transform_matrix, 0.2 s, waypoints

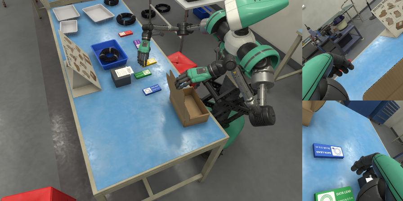R 571 -245 873, 5 10 -99, 49 86 11, 78, tips 15 1 124, 21 93 126, 4 94 126, -13 94 121, -28 95 107. L 516 241 1090, 22 -16 -96, -93 25 -26, 83, tips 15 3 124, 21 -96 126, 4 -96 125, -13 -96 122, -28 -97 106. Base. Camera 904 855 1794, -21 -61 -76, -95 31 1
right matrix: -0.870 0.490 0.046 0.571 0.492 0.865 0.102 -0.245 0.010 0.111 -0.994 0.873; gripper: 0.078; thumb: 0.015 0.001 0.124; index: 0.021 0.093 0.126; middle: 0.004 0.094 0.126; ring: -0.013 0.094 0.121; little: -0.028 0.095 0.107
left matrix: -0.282 -0.933 0.225 0.516 -0.955 0.251 -0.158 0.241 0.091 -0.259 -0.961 1.090; gripper: 0.083; thumb: 0.015 0.003 0.124; index: 0.021 -0.096 0.126; middle: 0.004 -0.096 0.125; ring: -0.013 -0.096 0.122; little: -0.028 -0.097 0.106
base: 0.000 0.000 0.000

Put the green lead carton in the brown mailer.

right matrix: -0.940 0.341 0.029 0.575 0.342 0.937 0.077 -0.243 -0.001 0.082 -0.997 0.870; thumb: 0.015 0.000 0.124; index: 0.021 0.093 0.125; middle: 0.004 0.093 0.126
left matrix: -0.283 -0.933 0.224 0.516 -0.955 0.251 -0.159 0.241 0.092 -0.259 -0.962 1.089; gripper: 0.084; thumb: 0.015 0.002 0.124; ring: -0.013 -0.097 0.122
